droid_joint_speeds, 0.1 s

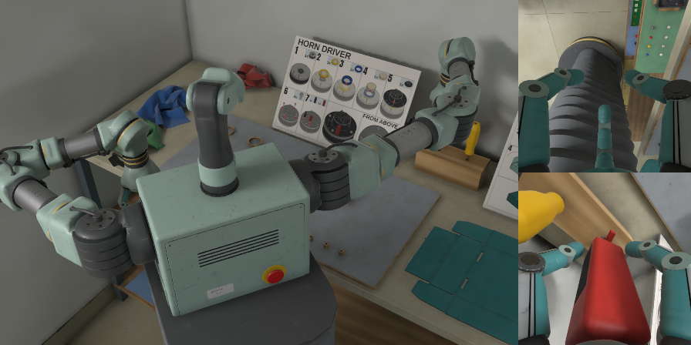R joints 76 79 -72 50 -130 111 65, 368 -733 945, 1 2 -100, 66 76 2, 57, tips 0 -36 146, 32 18 146, -32 18 147. L joints 83 33 -83 127 -131 116 27, 373 102 950, -2 -2 -100, 89 -46 -1, 55, tips 0 35 146, 31 -18 147, -31 -18 147. Torso joints 369. Base. Camera -779 182 1986, 73 -23 -64, -35 -94 -5

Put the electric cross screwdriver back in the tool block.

[0.48, 0.01, -0.08, 0.01, -0.48, 0.54, -0.29, 0.60, 0.000, 0.000, 0.000, 0.000, 0.000, 0.000, 0.000, 0.000, 0.000, 0.00, 0.00, 0.00, 0.00, 0.00, 0.00, 0.00, 0.61, 0.000, 0.000, 0.000, 0.000, 0.000, 0.000, 0.000, 0.000, 0.000, 0.000, 0.000, 0.000, 0.00]
